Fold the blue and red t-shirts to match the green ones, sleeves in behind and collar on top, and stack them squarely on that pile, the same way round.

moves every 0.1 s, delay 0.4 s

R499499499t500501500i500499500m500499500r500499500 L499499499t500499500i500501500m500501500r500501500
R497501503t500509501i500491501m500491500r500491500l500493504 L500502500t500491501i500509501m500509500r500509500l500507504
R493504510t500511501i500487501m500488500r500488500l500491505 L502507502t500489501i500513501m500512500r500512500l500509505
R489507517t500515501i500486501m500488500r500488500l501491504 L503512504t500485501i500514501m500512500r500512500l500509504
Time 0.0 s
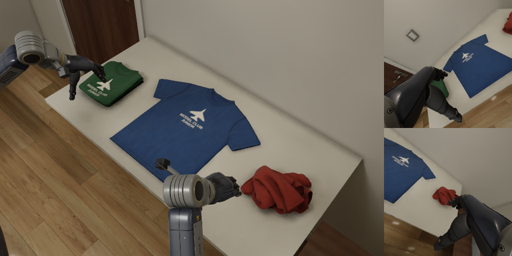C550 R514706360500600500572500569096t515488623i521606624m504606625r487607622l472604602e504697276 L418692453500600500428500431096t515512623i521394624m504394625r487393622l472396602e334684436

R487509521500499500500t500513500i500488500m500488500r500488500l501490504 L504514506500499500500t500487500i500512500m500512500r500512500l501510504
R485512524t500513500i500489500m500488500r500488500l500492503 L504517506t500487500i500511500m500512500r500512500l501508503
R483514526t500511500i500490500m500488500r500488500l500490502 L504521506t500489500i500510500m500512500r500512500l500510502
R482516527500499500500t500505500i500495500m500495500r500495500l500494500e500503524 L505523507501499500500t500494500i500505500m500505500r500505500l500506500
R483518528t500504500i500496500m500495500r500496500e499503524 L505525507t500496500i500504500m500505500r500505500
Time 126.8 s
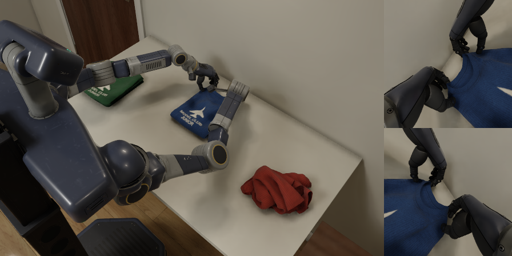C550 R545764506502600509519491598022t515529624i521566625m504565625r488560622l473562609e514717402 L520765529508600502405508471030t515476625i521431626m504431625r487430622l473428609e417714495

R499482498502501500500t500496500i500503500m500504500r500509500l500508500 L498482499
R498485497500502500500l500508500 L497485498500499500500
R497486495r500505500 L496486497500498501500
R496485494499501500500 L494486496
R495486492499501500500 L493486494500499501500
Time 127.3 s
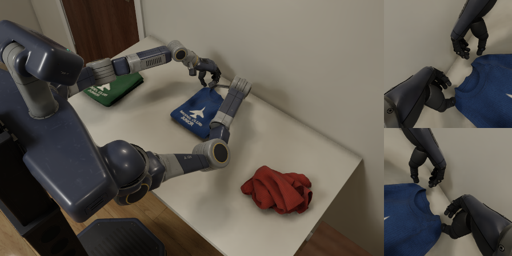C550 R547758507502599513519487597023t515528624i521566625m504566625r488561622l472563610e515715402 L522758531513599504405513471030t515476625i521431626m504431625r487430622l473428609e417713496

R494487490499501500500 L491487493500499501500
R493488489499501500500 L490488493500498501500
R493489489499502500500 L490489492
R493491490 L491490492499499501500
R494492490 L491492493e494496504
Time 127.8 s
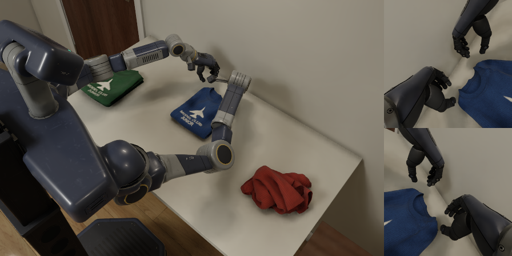C550 R545750505503599512522487597029t515525624i521568625m504569625r488569622l472571610e518714399 L520750529512599504406512469030t515476625i521431626m504431625r487430622l473428609e414711498

R494494491499500500500 L492493494
R495495493499501500500 L494495495500499500500
L496498496
hold
hold
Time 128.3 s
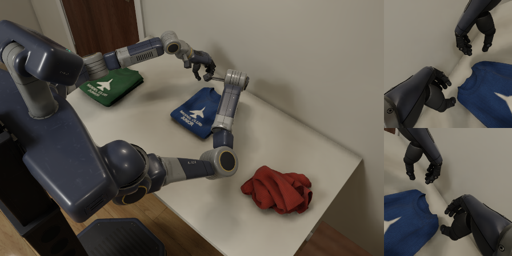C550 R542745500503599511524489596029t515525624i521568625m504569625r488569622l472571610e520715394 L515745526510599504406511467030t515476625i521431626m504431625r487430622l473428609e409711501

hold
R494499493501500500500t500493500i500507500m500506500r500507500l500507500 L495499492500500499500t500506500i500494500m500493500r500494500l500494500
R488499487502501500500t500490500i500511500m500510500r500510500l500511500 L490499486501499498500t500510500i500490500m500489500r500490500l500490500
R485500484503501499500r500509500e502512482 L487499482502499497500m500491500
R482500483504501499500 L485499479502499497500
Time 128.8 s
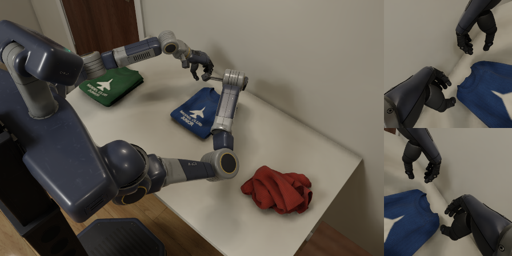C550 R541744498503599510525489596029t515525624i521568625m504569625r488569622l472571610e521715393 L513744524510599504407511466030t515476625i521431626m504431625r487430622l473428609e407711501

R481499480504502499500t500498500 L484500477501498496500
R479500479504502499500 L483500475501498496500e480514497
R478500478505502498500 L481501474502498496500e480515495
R478501477505502498500 L480501473503497495500e481517493
R479502477505502498500 L481501473502497495500
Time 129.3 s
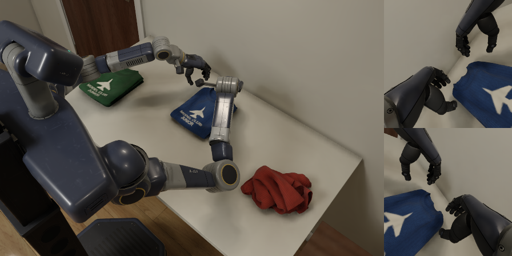C550 R535744492504599515526485595049t515516624i521579625m504579625r488579622l472582610e521721385 L508744517514599506408515465049t515485625i521421626m504421625r487421622l473419610e400716501

R479502479505502499500 L483501475502498495500
R481501481505502499500 L484502478502498495500
R482502482505502498500 L484502479502497495500
R483502483505502498500e483517482 L485502480502497496500
R484502484505502499500 L486502482503498496500
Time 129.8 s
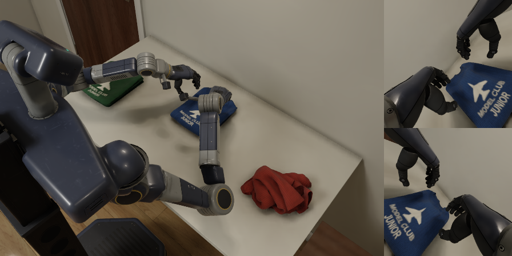C550 R523744480509597524529475592050t515515624i521579625m504579625r488580622l472582610e516733372 L498744503523597511411525461050t515486625i521421626m504421625r487421622l473419610e389726498

R487503485505502498500 L488503484503498495500
R488504486505502498500 L489504485502498494500e487516482
R488505487506502498500 L489505487503498494500e485516479
R489508489507502497500 L489507489504497494500e484518474
R492511491506501497500 L492510491503498494500e485517473
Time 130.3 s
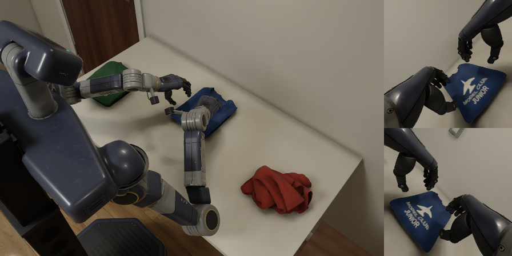C550 R514745471513593534532464588050t515515624i521579625m504579625r488580622l472582610e505744362 L490745492532593516416536458050t515486625i521421626m504421625r487421622l473419610e380737490

R495514493505501498500 L494513493503499495500e485515475
R496515494505501498500e455513491 L495515494503499495500e486512476
R496514495505501498500e462508490 L496515495503498495500
R496515495506502497500e482500482 L495517495503498495500
R497519494507502497500e498494475 L495520495503498494500
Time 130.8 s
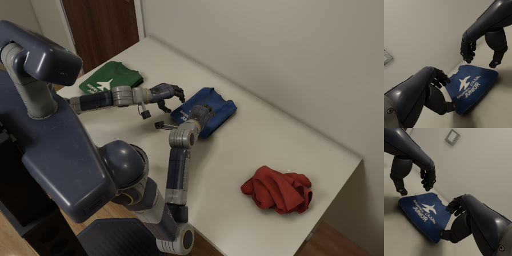C550 R508749465518588544533452581050t515515624i521579625m504579625r488580622l472582610e486754353 L485749486542588523423548457050t515486625i521421626m504421625r487421622l473419609e372747476

R497521495506501498500e504493477 L498519496503499494500
R498518499504501499500e505495487 L501516499503500496500
R501513504e506498497 L503513503
R505510507501500500500e508500504 L505510507
R506506506e507500505 L505506507
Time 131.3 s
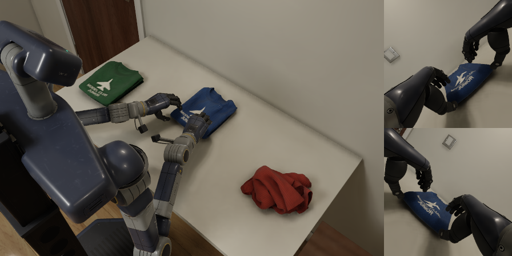C550 R507757463524581553533442574050t515515624i521579625m504579625r488580622l472582610e471757344 L483758484550582530430558458050t515486625i521421626m504421625r487421622l473419609e363752462

R503502503 L503502503
hold
hold
hold
hold
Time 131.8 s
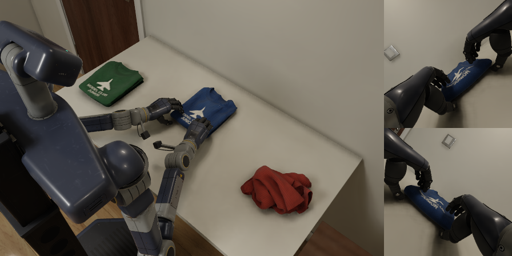C550 R509764466526579556533438571050t515515624i521579625m504579625r488580622l472582610e475755342 L485765486552579532432561459050t515486625i521421626m504421625r487421622l473419609e363754458

R501500501 L501500501
R502500502 L502500503
R503500504 L503500504
R504500505 L504500505
R504499505 L504500505
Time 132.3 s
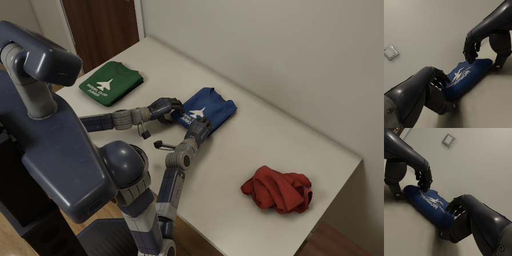C550 R509764466526579556533438571050t515515624i521579625m504579625r488580622l472582610e475755342 L486764486552579532432561459050t515486625i521421626m504421625r487421622l473419609e363754458

R505499504 L504500505e506503495
R504500504 L504500504e506503495
R503500503 L503500503e504502499
L501500502e502501500
Le501500499
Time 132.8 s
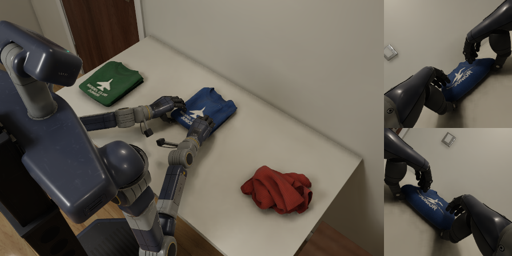C550 R511765469526579556533438571050t515515624i521579625m504579625r488580622l472582610e475756345 L488765489552579532432561459049t515485625i521421626m504421625r487421622l473419609e365754459

Lt500501500
hold
Rt500504500i500496500m500496500r500496500l500497500 Lt500495500i500504500m500504500r500504500l500503500
Rt500505500i500495500m500495500r500495500 L500500500i500505500m500505500r500505500
R500500500t500505500r500495500l500497500 Li500506500m500505500r500505500l500504500
Rt500504500i500496500m500495500r500495500l500497500 Lt500496500i500506500m500505500r500505500l500504500
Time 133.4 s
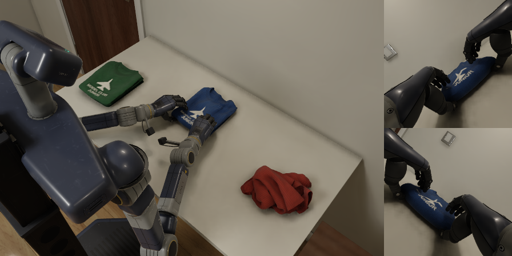C550 R512765470526579556533438571050t515515624i521579625m504579625r488580622l472582610e476756347 L489765490552579532432561459049t515485624i521421626m504421625r487421622l473419609e367755457

Rt500504500i500496500m500496500r500495500l500496500 Lt500496500i500506500m500505500r500505500
Rt500504500i500496500m500496500r500495500 Lt499496500i500506500m500505500r500505500l500504500
Rt500504500i500496500m500495500r500495500l500496500 Lt499496500i500506500m500505500r500505500l500504500
Rt500504500i500496500r500495500l500496500 Lt500495500i500506500m500505500r500505500l500504500
Rt500504500i500496500m500496500r500495500l500496500 Lt500495500i500506500m500505500r500505500l500504500
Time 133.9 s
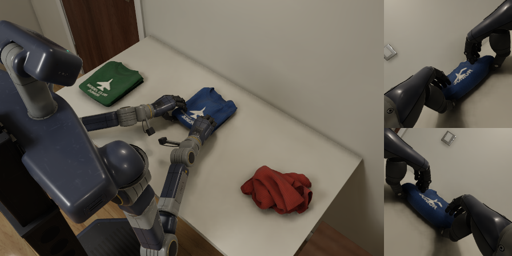C550 R513765470526579556533438571038t515520624i521574625m504573625r488573622l472578610e476756347 L489765491552579532432561459037t516480625i521428626m504428625r487427622l473424609e367755457

Rt500504500i500496500m500495500r500495500l500495500 Lt500495500i500506500m500505500r500505500l500505500
Rt500505500i500496500r500495500l500495500 Lt500495500i500506500m500505500r500505500l500505500
Rt500505500i500496500m500495500r500495500l500495500 Lt500495500i500507500m500505500r500505500l500505500
Rt500505500i500496500m500495500r500494500l500494500 Lt500495500i500507500m500506500r500505500l500505500
Rt500505500i500496500m500495500r500494500l500494500 Lt500494500i500507500m500506500r500506500l500506500
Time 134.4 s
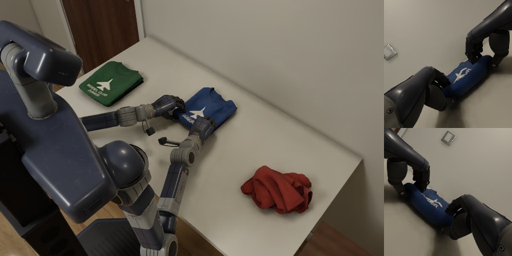C550 R512765470526579556533438571027t515526624i521567625m504567625r488565622l472572610e476756347 L489765491552579532432561459022t515473625i521437626m504435625r487435622l473430609e367755457

Rt500505500i500495500m500495500r500494500l500494500 Lt500494500i500508499m500506500r500506500l500506500
Rt499505500i500495500m500495500r500494500l500494500 Lt500493500i500509498m500506500r500506500l500506500
Rt499506500i500495500m500495500r500494500l501494500 Lt500491499m500507499r500506500l500506500
Rt500506500i500494500m500494500r500494499l501494500 Lt500495499i500504499m500507499r500506500l500506500
Rt500507499i500494499m500494499r500494499l500494500 Lt500491498i499504499m500503499r500506499l500508500
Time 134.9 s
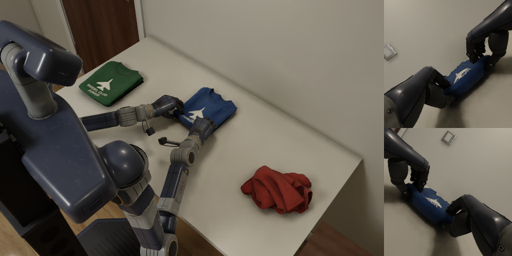C550 R512765470526579556533438571013t516532625i521562625m504559625r488557622l472563610e476756347 L489765491552579532432561459008t515468625i521445627m504443626r487443622l472438610e367755457

Rt500507499i500493499m500493499l500494500 Lt502477493i498511496m501506497
Rt500504499i500492499m500493499l500494499 Lt503465486i498518492m501509494
Rm500493499 Lt505458479i497524489m501512493
Ri500493498
Rt501522493i499490496m500494496
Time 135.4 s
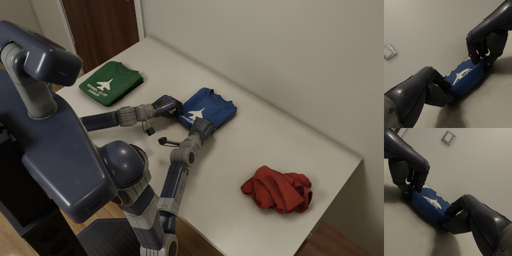C550 R512765470526579556533438571006t515534626i521556626m504554626r487549622l472553610e476756347 L489765491552579532432561459005t515468626i521448626m504447627r487451622l472448610e367755457

Rt503536486i498484493m501491494
Rt505545479i498479490m501488492 Lt505459480
hold
hold
Rm504487493 L500500499
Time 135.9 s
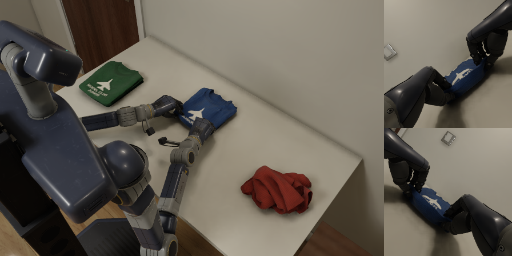C550 R512765470526579556533438571004t515533626i521553626m504551627r487548622l472549609e476756347 L489765491552579532432561459003t515465626i522447626m504447626r487452622l472451610e367755457

hold
R500500500m503486493 L500500500
hold
L499500500
L499500500
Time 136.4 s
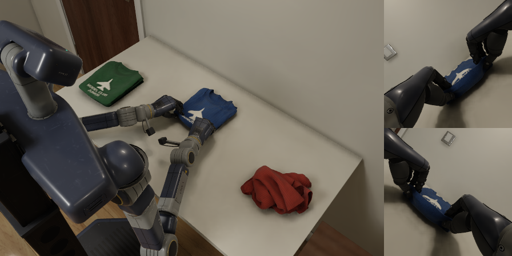C550 R512765470526579556533438571002t515536626i520554626m504552627r487548622l472549609e476756347 L489765491552579532432561459003t516465626i522447626m504447627r487452622l472451610e367755457

R500500500
L500500500
hold
hold
R500500500
L500500500
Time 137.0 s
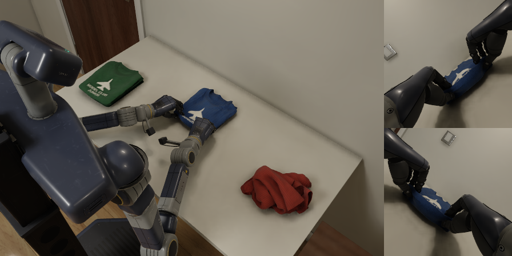C550 R513765470526579556533438571002t516536626i520554626m506553627r487548622l472549609e476756347 L489765491552579532432561459003t516465626i522447626m504447627r487452622l472451610e367755457

L500501500
hold
R500501500
L500500500
hold
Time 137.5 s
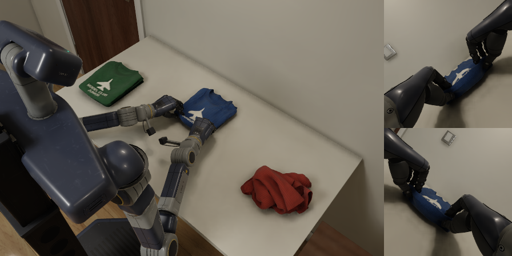C550 R513765470526579556533438571002t516536626i520554626m506553627r487547622l472549609e476756348 L490765491552579532432561459003t516465626i522447626m504447627r487452622l472451610e368755457

hold
hold
R499496499 L499496500
R499491500 L500491500
R500488500 L500488500
R500486500 L500486500
